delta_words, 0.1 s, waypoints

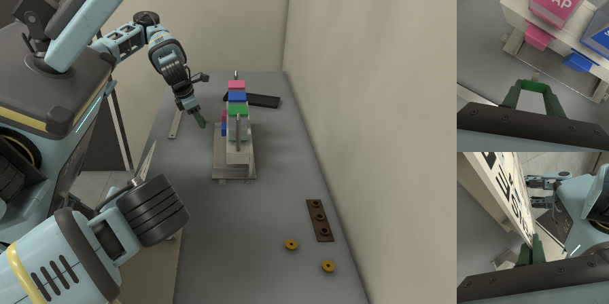R -180 443 390, -41 71 57, -87 -50 -1, 3. L -105 598 980, 34 94 11, 29 1 -96, 43. Base. Camera 690, 0 60 80, 100 0 0

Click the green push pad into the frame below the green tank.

R right 0 tipaway 0 close 3 L right 29 up 13 near 89 cw 10 close 10 B500500500
